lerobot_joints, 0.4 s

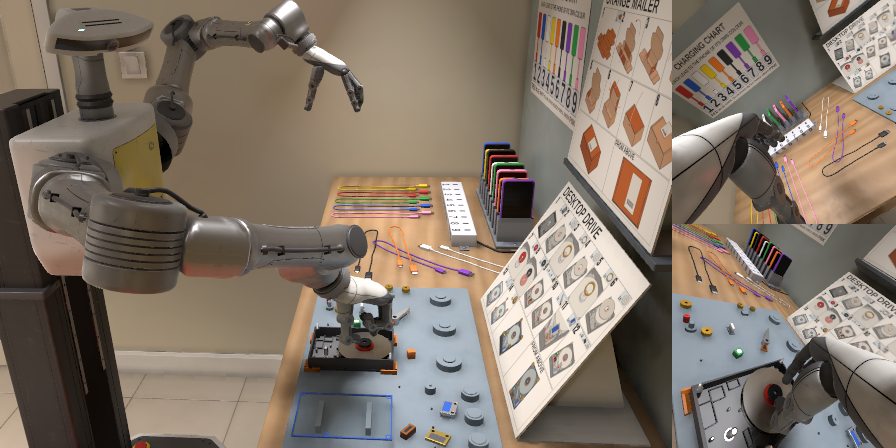R joints 81 73 -90 114 -114 34 -141, 558 -176 50, 5 3 -100, 82 57 6, 10, tips 17 32 122, 18 70 124, 7 47 78, -11 45 69. L joints 62 119 -37 137 100 -65 47, 452 419 335, 0 0 -100, -100 0 0, 104, tips 9 10 133, 25 -112 135, 6 -113 135, -11 -113 131. Torso joints 644. Base. Camera 604 -1133 662, -9 92 -38, 100 9 -2
{"right_j1.pos": 80.6, "right_j2.pos": 73.2, "right_j3.pos": -90.4, "right_j4.pos": 114.2, "right_j5.pos": -113.9, "right_j6.pos": 34.3, "right_j7.pos": -141.4, "right_grip.pos": 10, "right_thumb_x.pos": 16.6, "right_thumb_y.pos": 32.3, "right_thumb_z.pos": 122.4, "right_index_x.pos": 18.4, "right_index_y.pos": 69.7, "right_index_z.pos": 123.7, "right_middle_x.pos": 6.9, "right_middle_y.pos": 47.1, "right_middle_z.pos": 77.7, "right_ring_x.pos": -10.8, "right_ring_y.pos": 45.1, "right_ring_z.pos": 69.1, "left_j1.pos": 61.6, "left_j2.pos": 119.3, "left_j3.pos": -36.6, "left_j4.pos": 136.9, "left_j5.pos": 99.6, "left_j6.pos": -64.8, "left_j7.pos": 47.4, "left_grip.pos": 100, "left_thumb_x.pos": 8.8, "left_thumb_y.pos": 9.9, "left_thumb_z.pos": 133.1, "left_index_x.pos": 24.9, "left_index_y.pos": -112.5, "left_index_z.pos": 134.8, "left_middle_x.pos": 6.5, "left_middle_y.pos": -112.6, "left_middle_z.pos": 135.3, "left_ring_x.pos": -11.4, "left_ring_y.pos": -113.3, "left_ring_z.pos": 131.3, "t1.pos": 643.6, "forward.pos": 0.0, "left.pos": 0.0, "turn_left.pos": 0.0}

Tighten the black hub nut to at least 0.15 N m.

{"right_j1.pos": 81.7, "right_j2.pos": 74.4, "right_j3.pos": -90.8, "right_j4.pos": 113.3, "right_j5.pos": -109.9, "right_j6.pos": 33.7, "right_j7.pos": -145.2, "right_grip.pos": 12, "right_thumb_x.pos": 16.1, "right_thumb_y.pos": 30.8, "right_thumb_z.pos": 122.3, "right_index_x.pos": 18.2, "right_index_y.pos": 70.7, "right_index_z.pos": 123.7, "right_middle_x.pos": 6.9, "right_middle_y.pos": 47.2, "right_middle_z.pos": 80.4, "right_ring_x.pos": -10.7, "right_ring_y.pos": 43.9, "right_ring_z.pos": 70.4, "left_j1.pos": 61.6, "left_j2.pos": 119.3, "left_j3.pos": -36.6, "left_j4.pos": 136.9, "left_j5.pos": 99.6, "left_j6.pos": -64.8, "left_j7.pos": 47.4, "left_grip.pos": 100, "left_thumb_x.pos": 8.8, "left_thumb_y.pos": 9.9, "left_thumb_z.pos": 133.1, "left_index_x.pos": 24.9, "left_index_y.pos": -112.5, "left_index_z.pos": 134.8, "left_middle_x.pos": 6.5, "left_middle_y.pos": -112.5, "left_middle_z.pos": 135.3, "left_ring_x.pos": -11.4, "left_ring_y.pos": -113.3, "left_ring_z.pos": 131.3, "t1.pos": 643.5, "forward.pos": 0.0, "left.pos": 0.0, "turn_left.pos": 0.0}
